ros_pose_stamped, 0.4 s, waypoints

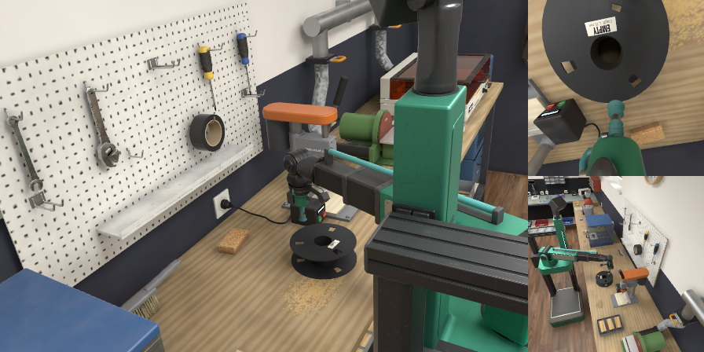R 301 620 125, 0 0 -100, -100 3 0, 40. Camera -778 -4 880, 74 51 -43, 53 -84 -10
pose: {position: {x: 0.3008, y: 0.6198, z: 0.1250}, orientation: {x: -0.695, y: 0.719, z: 0.000, w: 0.000}}
gripper: {position: 0.0400}

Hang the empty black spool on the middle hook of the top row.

pose: {position: {x: 0.3006, y: 0.6199, z: 0.0807}, orientation: {x: -0.695, y: 0.719, z: 0.001, w: 0.000}}
